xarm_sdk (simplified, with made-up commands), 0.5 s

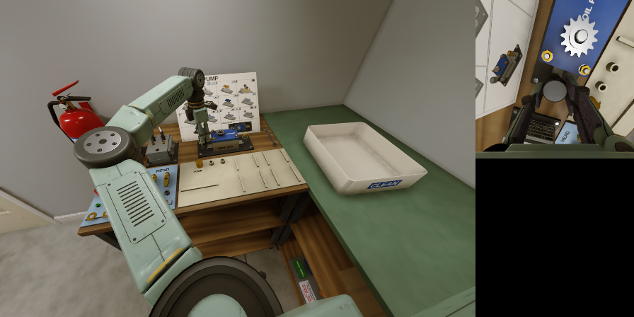R 841 -33 80, 0 0 -100, -96 -28 0, 38. Camera 231 -23 513, 69 -20 -70, -28 -96 0
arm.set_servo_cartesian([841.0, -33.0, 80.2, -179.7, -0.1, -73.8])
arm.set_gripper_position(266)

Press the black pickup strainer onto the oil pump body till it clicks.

arm.set_servo_cartesian([840.9, -33.2, 76.1, -179.9, 0.0, -73.8])
arm.set_gripper_position(199)
